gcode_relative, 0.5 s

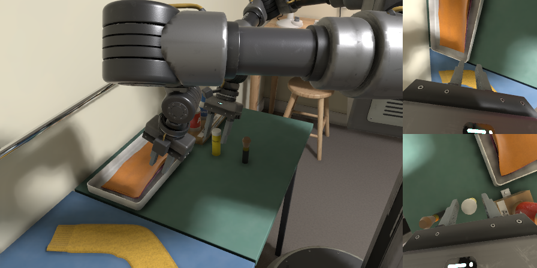R 470 -58 72, 12 42 -90, 96 -28 0, 53. L 530 201 143, 35 -4 -94, -93 10 -35, 26. Base. Camera 198 786 685, 29 -77 -56, -94 -34 -1

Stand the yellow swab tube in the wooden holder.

T1 G91 G1 X0.2 Y0.3 Z-0.5 A0.0 B0.1 C0.1 S17.2
